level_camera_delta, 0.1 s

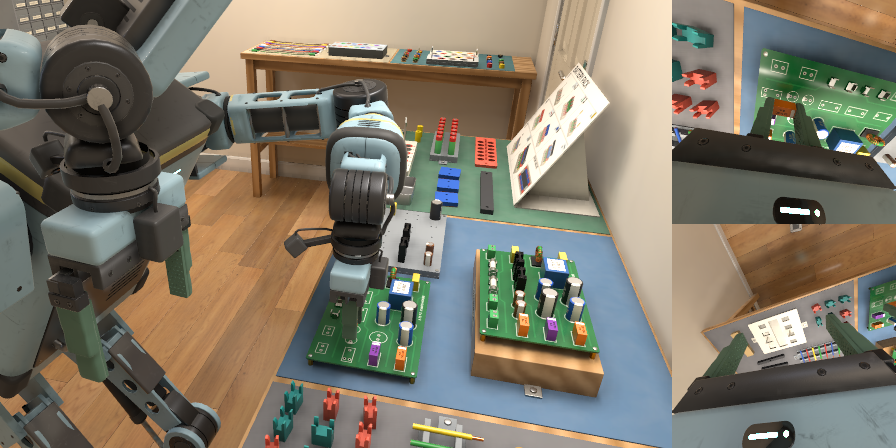R -166 305 384, 0 100 0, 33 0 94, 110. L 34 513 648, 0 100 1, 23 -1 97, 28. Base. Camera 1423, 1 47 88, 100 -2 0

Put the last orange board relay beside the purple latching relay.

R500500500500500500500 L496508482499500500494 B500500500
